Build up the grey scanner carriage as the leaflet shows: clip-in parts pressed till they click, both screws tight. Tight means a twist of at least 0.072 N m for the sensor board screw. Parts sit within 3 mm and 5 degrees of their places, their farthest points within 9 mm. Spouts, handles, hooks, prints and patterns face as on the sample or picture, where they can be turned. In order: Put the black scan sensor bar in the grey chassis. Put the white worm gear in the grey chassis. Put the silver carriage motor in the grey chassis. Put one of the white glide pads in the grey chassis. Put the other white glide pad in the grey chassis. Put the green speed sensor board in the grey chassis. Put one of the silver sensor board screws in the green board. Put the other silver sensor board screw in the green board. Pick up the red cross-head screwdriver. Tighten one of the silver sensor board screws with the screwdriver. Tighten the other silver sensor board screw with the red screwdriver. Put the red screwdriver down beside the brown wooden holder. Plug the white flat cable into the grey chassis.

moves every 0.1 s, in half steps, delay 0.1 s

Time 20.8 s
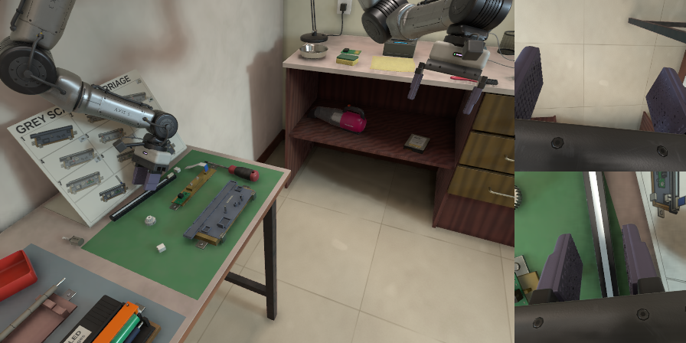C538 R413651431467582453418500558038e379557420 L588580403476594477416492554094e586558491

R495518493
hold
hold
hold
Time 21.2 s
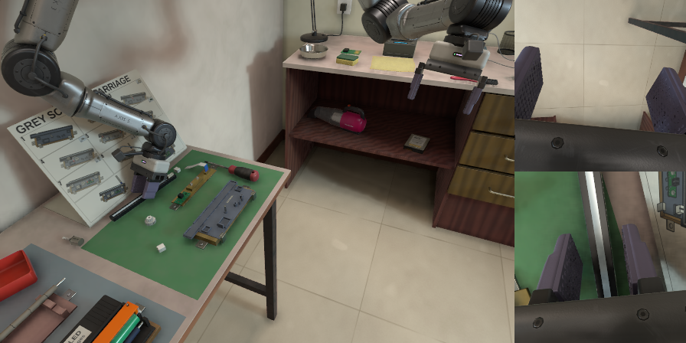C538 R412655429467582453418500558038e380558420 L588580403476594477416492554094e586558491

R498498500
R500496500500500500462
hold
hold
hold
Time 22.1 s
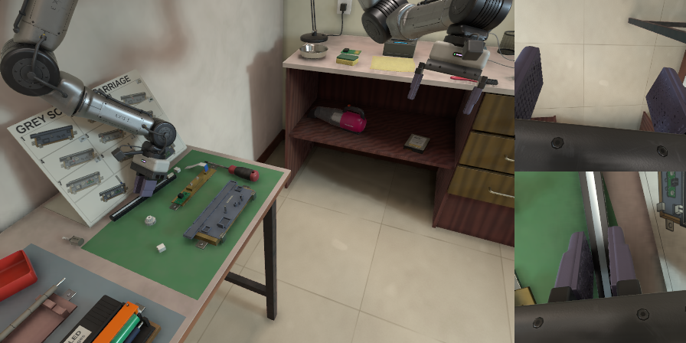C538 R412654429467582453418500558017e380557420 L588580403476594477416492554094e586558491

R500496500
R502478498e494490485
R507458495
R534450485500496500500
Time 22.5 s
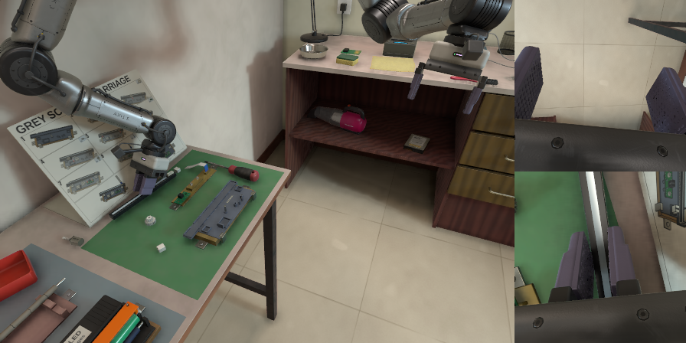C538 R412651429467582453418500558017e379557419 L588580403476594477416492554094e586558491

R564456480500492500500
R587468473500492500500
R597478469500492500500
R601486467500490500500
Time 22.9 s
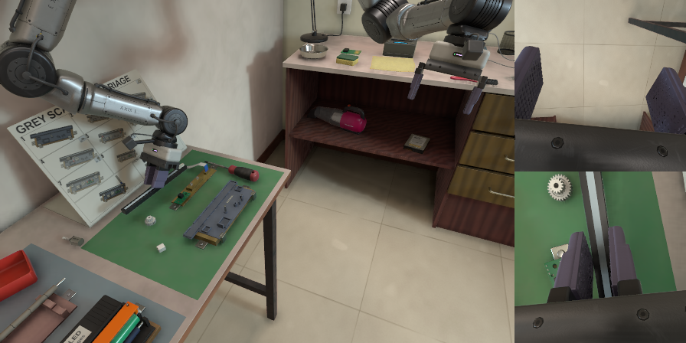C538 R426643424469582452416500554017e381556415 L588580403476594477416492554094e586558491

R601490467500490500500
R601496467500492500500
R599502467500492500500
R593506470500492500500
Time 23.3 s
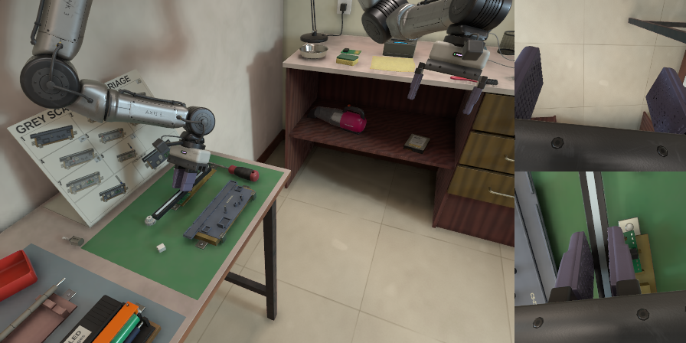C538 R447641417472582450412500548017e393562412 L588580403476594477416492554094e586558491

R579510474500492500500
R556518483500494500500
R533524490500496500500
R514516496
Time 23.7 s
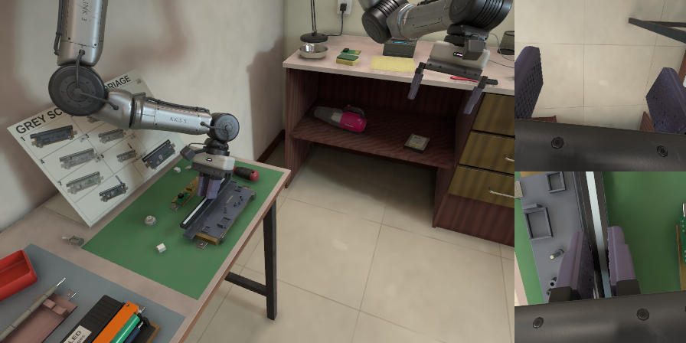C538 R462644412475582449410500544017e405567411 L588580403476594477416492554094e586558491

hold
hold
hold
hold
R500510498
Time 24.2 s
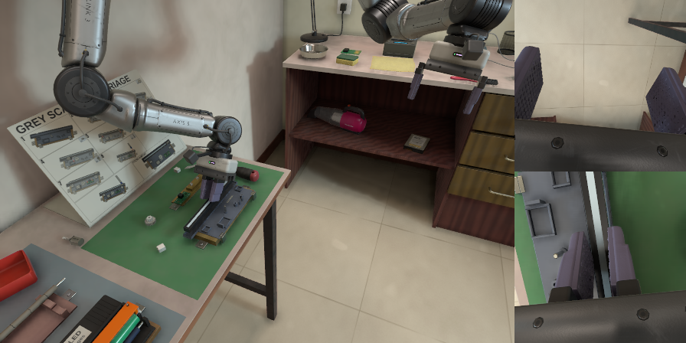C538 R463646411475582448410500543017e407568411 L588580403476594477416492554094e586558491

R500516498e510502497
R502516498
R502510498
R500506500
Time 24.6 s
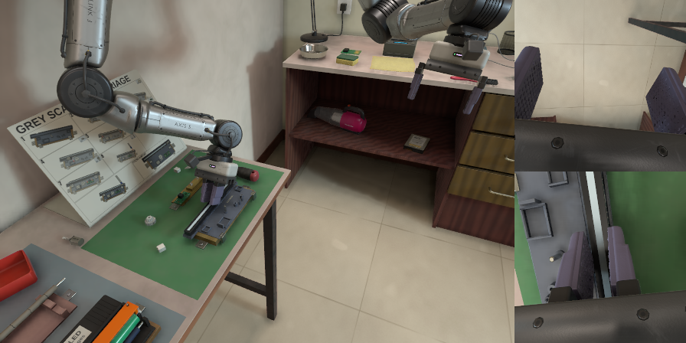C538 R463649411475582448410500543017e409568411 L588580403476594477416492554094e586558491

R500504500
R500504500
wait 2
R498508500
R498512500
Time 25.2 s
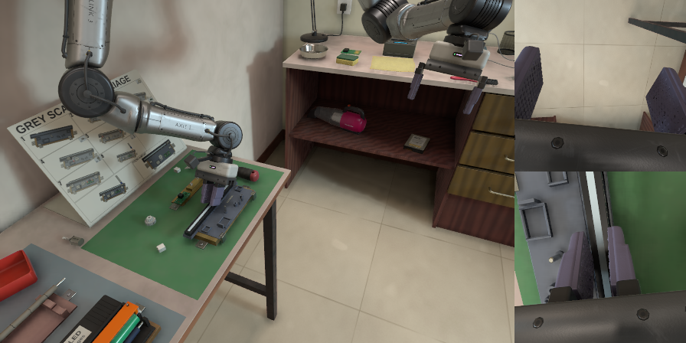C538 R463649411475582448410500543017e409569411 L588580403476594477416492554094e586558491

R498520500
R498524500
R498526500
hold
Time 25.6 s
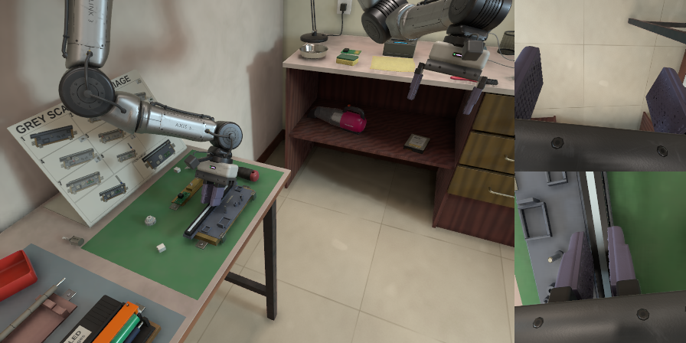C538 R463649411475582448410500543017e410569412 L588580403476594477416492554094e586558491

hold
hold
R498518500
R498510500
R500506500
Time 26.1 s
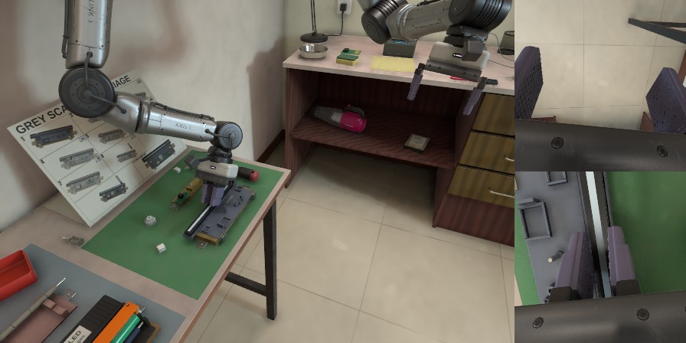C538 R463649411475582448410500543017e409569412 L588581403476594477416492554094e586558491

R500502500500500500511
hold
hold
hold
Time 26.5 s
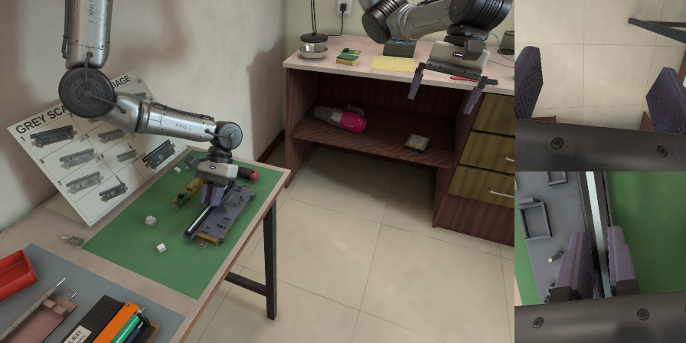C538 R463649411475582448410500543020e409569411 L588580403476594477416492554094e586558491

hold
hold
R500498500
R496480499
R488462498500500500516
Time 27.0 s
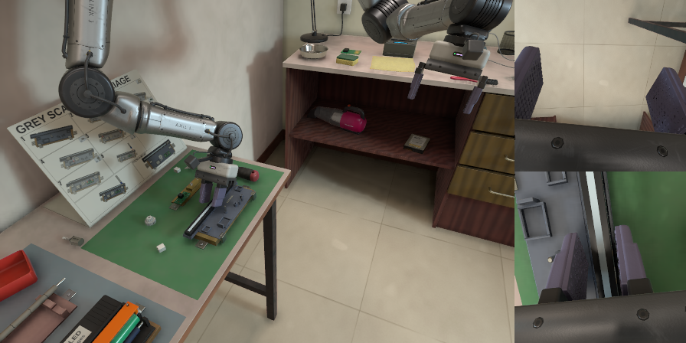C538 R463649411475582448410500543028e409569411 L588580403476594477416492554094e586558491

R461460491
R433472484
R411484479
R402494478
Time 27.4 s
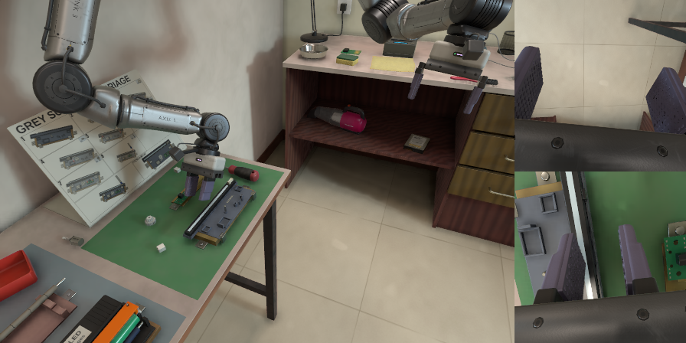C538 R453642409475582448410500543037e400564408 L588580403476594477416492554094e586558491

R400502479
R405508480
R413512481
R425516484
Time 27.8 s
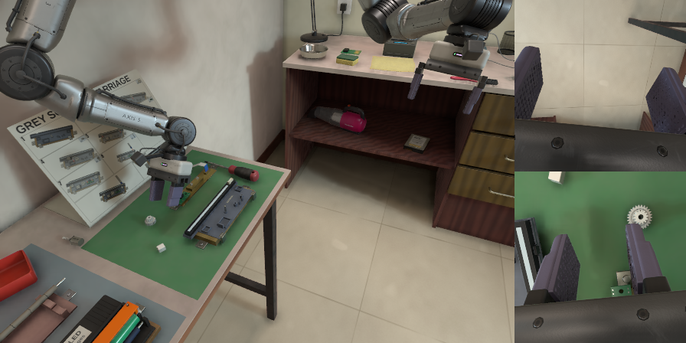C538 R433642405475582448410500543044e386555405 L588580403476594477416492554094e586558491

R444520487502498500500
R463520493
R483514496500500500500
R496506499
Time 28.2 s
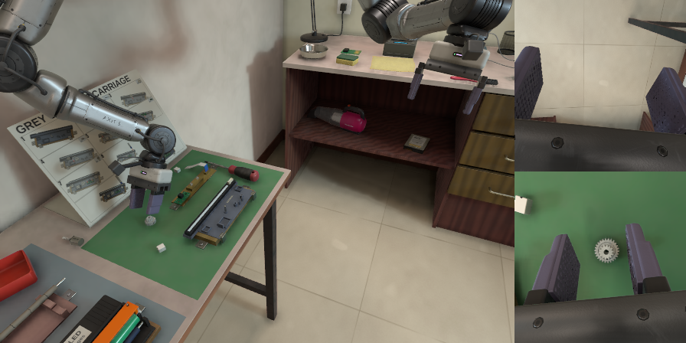C538 R422646403476582448410500543044e380550405 L588580403476594477416492554094e586558491

hold
hold
R500518498e514508498
R500538498
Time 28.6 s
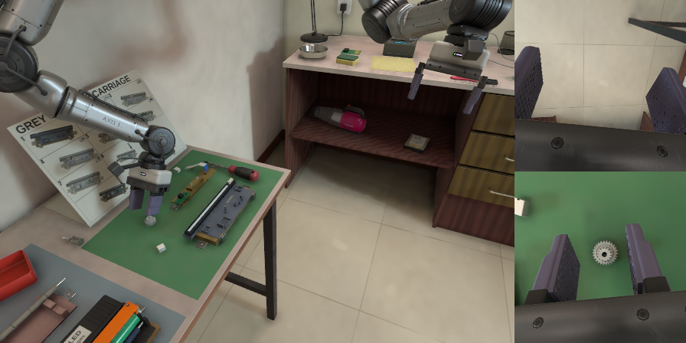C538 R422647402476582448410500543044e380550405 L588580403476594477416492554094e586558491

R502542498
R500536502
R500522500
R500508500
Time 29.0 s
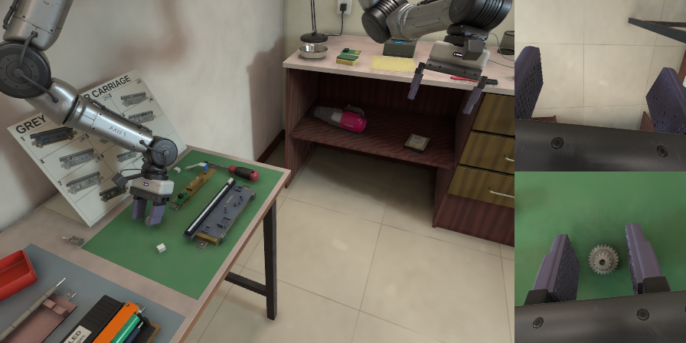C538 R422655402476582448410500543044e384554406 L588580403476594477416492554094e586558491

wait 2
R500500500500500500460
R500500500500500500460
R500500500500500500460
hold
